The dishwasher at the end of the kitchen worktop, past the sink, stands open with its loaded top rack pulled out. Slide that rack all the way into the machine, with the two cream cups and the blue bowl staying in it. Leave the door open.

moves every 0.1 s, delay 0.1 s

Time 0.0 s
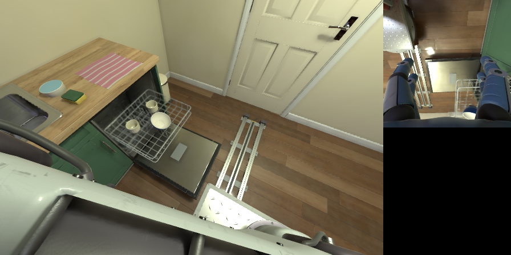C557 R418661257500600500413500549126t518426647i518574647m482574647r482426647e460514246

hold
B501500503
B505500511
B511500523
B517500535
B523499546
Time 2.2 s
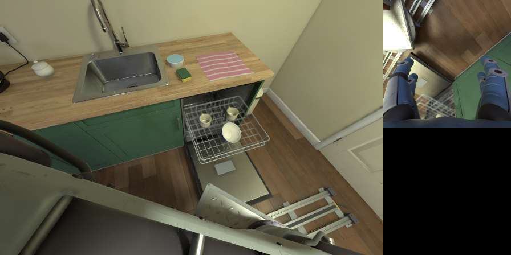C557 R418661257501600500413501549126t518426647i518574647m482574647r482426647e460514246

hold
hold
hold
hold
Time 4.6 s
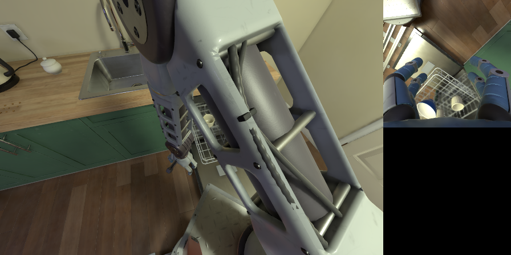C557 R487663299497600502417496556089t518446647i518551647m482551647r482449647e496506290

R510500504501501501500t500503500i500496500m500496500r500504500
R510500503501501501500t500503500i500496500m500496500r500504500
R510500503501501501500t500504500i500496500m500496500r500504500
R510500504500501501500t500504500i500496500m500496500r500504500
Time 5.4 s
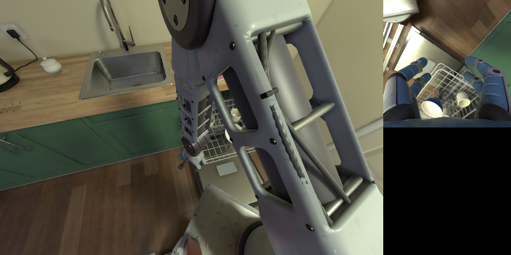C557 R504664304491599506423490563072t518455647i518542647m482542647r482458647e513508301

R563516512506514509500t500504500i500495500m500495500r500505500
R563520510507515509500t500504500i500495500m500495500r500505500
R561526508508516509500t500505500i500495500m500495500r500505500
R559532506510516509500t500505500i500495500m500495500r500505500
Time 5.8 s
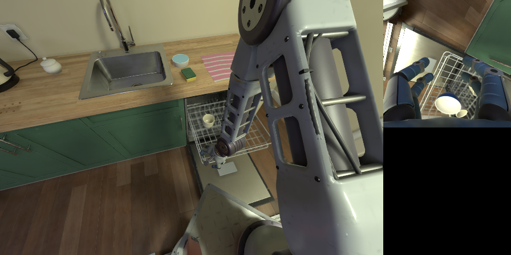C557 R529671310480597517439474575061t518459647i518537647m482537647r482464647e545519315

R555538505512516509500t500505500i500495500m500495500r500505500
R550543503514516508500t500505500i500495500m500495500r500506500
R545549501516516508500t500505500i500494500m500494500r500506500
R540554500518516507500t500505500i500494500m500494500r500506500
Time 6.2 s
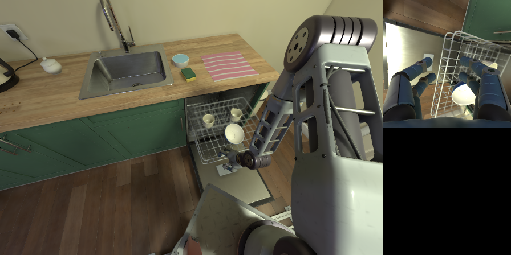C557 R551687312475589538461455580050t518465647i518531647m482531647r482469647e580547320

R532553500518514505500t500506500i500494500m500494500r500506500
R522548499518511503500t500506500i500494500m500494500r500506500
R515540499516509501500t500506500i500494500m500494500r500506500
R509531499512506500500t500506500i500494500m500494500r500506500
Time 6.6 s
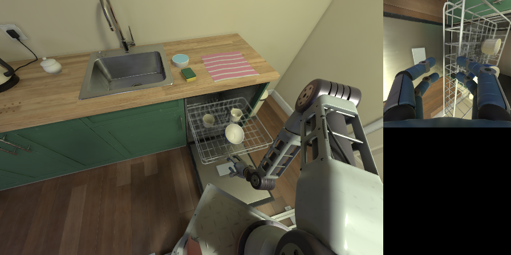C557 R563707312478575563479434572036t518473647i518524647m482524647r482476647e600581313

R505520500508504500500t500506500i500494500m500494500r500506500
Rt500506500i500494500m500494500r500506500
Rt500506500i500494500m500494500r500506500
Rt500506500i500494500m500494500r500506500
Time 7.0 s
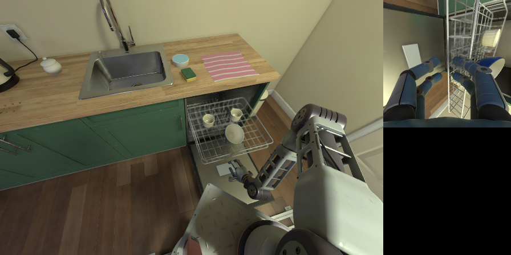C557 R565714313481568571483427566021t518480647i518517647m482517647r482483647e602590310

Rt500506500i500494500m500494500r500506500
Rt500506500i500494500m500494500r500506500
Rt500506500i500494500m500494500r500506500
Rt500506500i500494500m500494500r500506500
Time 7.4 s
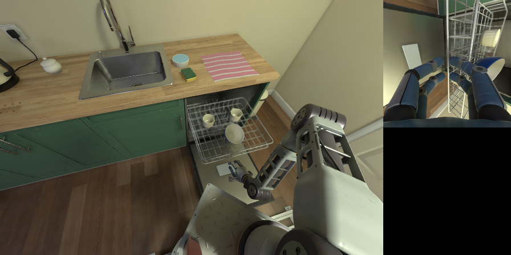C557 R565714313481568571483427566007t518487647i518510647m482510647r482490647e602590310

Rt500506499i500494499m500494499r500505499
R498501506t500506499
R497501513t500507497i500489495m500488495r500512495
R495502519t500512494i500482490m500481490r500519490
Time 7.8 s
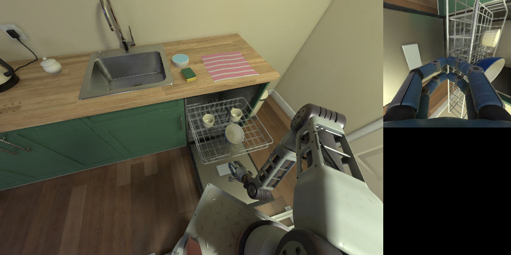C557 R564714314481568571482427566000t518493647i518506647m482507647r482493647e599589312

R494502522t500504498i500492496m500491496r500509496
R494501522t500503499i500494498m500494498r500507498
R495500522t500502499i500495498r500506498
R495500521i500495498m500495497r500506497
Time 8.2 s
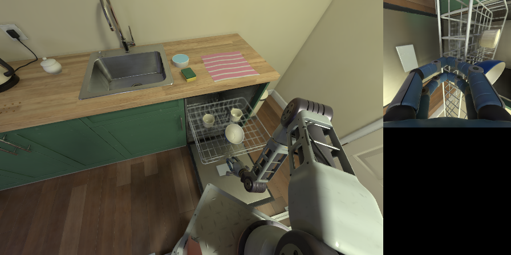C557 R562714323481568571482427566000t518493647i518505647m482506647r482494647e590586317

R494501521501500500500
R493500526r500506497
R492500531501500500500t500502498
R490500538501500500500
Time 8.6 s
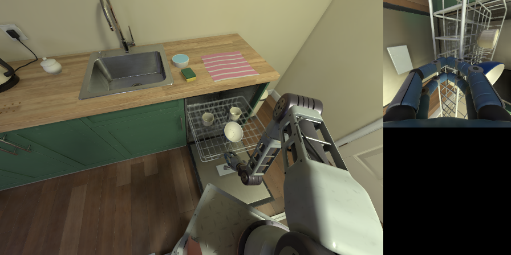C557 R560715332481568571483426565000t518493647i518505647m482506646r482494647e582584321

R489501542501500501500m500495498r500505498
R487500546501500501500t500503499i500496498
R487500547502500500500m500496498
R487500548t500503499r500505497
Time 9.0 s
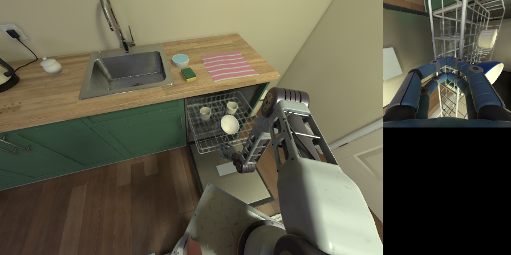C557 R555715350481566573483425564000t518492646i518505646m482506646r482494647e570581324

R487500548501500500500
R487500548501500501500
R488500547502500501500r500504498
R488500547
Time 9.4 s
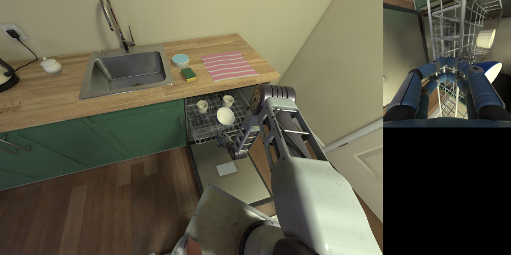C557 R550715370480564574484423562000t518492646i518505646m482506646r482494646e562580326

R487500547501500500500m500497498
R487500548502500500500
R487500547
R488500548502500500500t500502499
